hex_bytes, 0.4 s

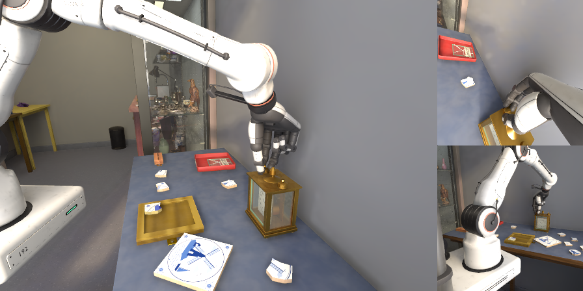R 126 242 592, -2 100 0, 62 1 79, 14, tips 21 49 176, 34 83 178, 9 84 178, -14 57 88, -30 57 79. Base. Camera 398, 0 30 96, 100 1 0

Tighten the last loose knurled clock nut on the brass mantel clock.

8047FF80E808809D4CFEF8008008008008008008008008008038157C67F98177C7800800800
